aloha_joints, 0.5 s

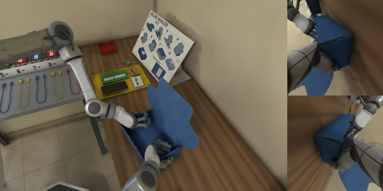R joints 32 53 -66 114 -4 -33 -11, 631 -154 58, 85 -11 -51, 6 99 -12, 15, tips 16 35 133, 25 67 135, 7 65 134, -11 69 131. L joints 73 43 -119 104 -36 -52 54, 640 64 57, 91 13 -38, -10 99 8, 16, tips 16 -37 136, 23 -61 136, 7 -79 136, -12 -50 125. Torso joints 713. Base. Camera 372 -407 795, 34 59 -74, 86 -50 -1
[1.273, 0.759, -2.073, 1.820, -0.623, -0.915, 0.934, 0.16, 0.016, -0.037, 0.136, 0.023, -0.061, 0.136, 0.007, -0.079, 0.136, -0.012, -0.050, 0.125, 0.561, 0.929, -1.146, 1.989, -0.066, -0.572, -0.189, 0.14, 0.016, 0.035, 0.133, 0.025, 0.067, 0.135, 0.007, 0.065, 0.134, -0.011, 0.069, 0.131, 0.713, 0.000, 0.000, 0.000]

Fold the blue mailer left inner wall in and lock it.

[1.258, 0.747, -2.075, 1.796, -0.620, -0.906, 0.946, 0.00, 0.021, -0.064, 0.126, 0.023, -0.055, 0.135, 0.007, -0.079, 0.136, -0.011, -0.055, 0.129, 0.475, 0.880, -1.044, 1.929, -0.216, -0.476, -0.188, 0.01, 0.016, 0.036, 0.133, 0.023, 0.064, 0.134, 0.007, 0.065, 0.134, -0.011, 0.068, 0.131, 0.712, 0.000, 0.000, 0.000]
